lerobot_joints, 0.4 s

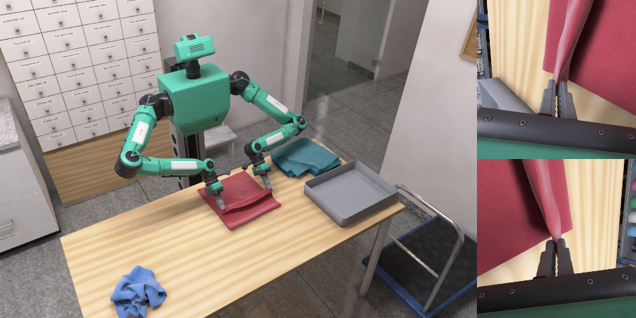R joints 86 37 -117 123 -154 72 14, 561 -135 72, 67 2 -74, 74 2 67, 4. L joints 47 38 -72 122 -164 89 -14, 557 134 70, 66 3 -75, -75 -3 -66, 4. Torso joints 646. Base. Camera 1702 -720 1369, -68 40 -62, 52 86 -1
{"right_j1.pos": 86.3, "right_j2.pos": 37.5, "right_j3.pos": -116.7, "right_j4.pos": 122.5, "right_j5.pos": -153.8, "right_j6.pos": 72.2, "right_j7.pos": 14.2, "right_grip.pos": 4, "left_j1.pos": 47.4, "left_j2.pos": 38.0, "left_j3.pos": -72.5, "left_j4.pos": 122.1, "left_j5.pos": -164.1, "left_j6.pos": 89.0, "left_j7.pos": -13.7, "left_grip.pos": 4, "t1.pos": 645.9, "forward.pos": 0.0, "left.pos": 0.0, "turn_left.pos": 0.0}

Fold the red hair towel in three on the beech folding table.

{"right_j1.pos": 82.3, "right_j2.pos": 37.0, "right_j3.pos": -118.9, "right_j4.pos": 123.6, "right_j5.pos": -160.5, "right_j6.pos": 74.4, "right_j7.pos": 18.1, "right_grip.pos": 5, "left_j1.pos": 62.8, "left_j2.pos": 40.0, "left_j3.pos": -96.7, "left_j4.pos": 123.4, "left_j5.pos": -164.2, "left_j6.pos": 84.0, "left_j7.pos": 4.5, "left_grip.pos": 5, "t1.pos": 645.3, "forward.pos": 0.0, "left.pos": 0.0, "turn_left.pos": 0.0}
